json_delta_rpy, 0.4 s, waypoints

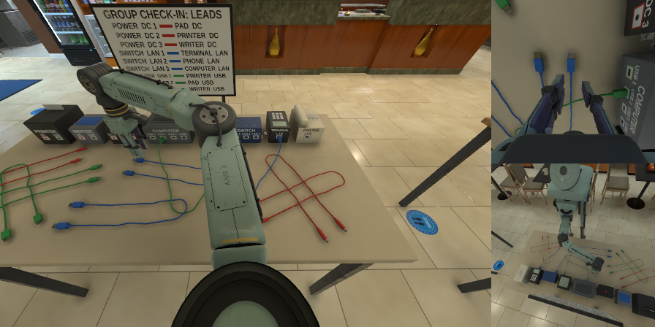R 728 388 867, 0 -1 -100, 99 -15 0, 31. Base. Head 0 46. Camera 237 0 1294, 70 0 -72, 0 -100 0

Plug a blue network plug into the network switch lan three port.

{"arm": {"position": {"x": 0.0, "y": 18.0, "z": 0.0}, "rotation": {"roll": 0.3, "pitch": -0.4, "yaw": 0.3}}, "base": {"forward": -0.2, "left": 0.1, "turn_left": 0.0}, "head": {"pan": 0.1, "tilt": 0.0}}
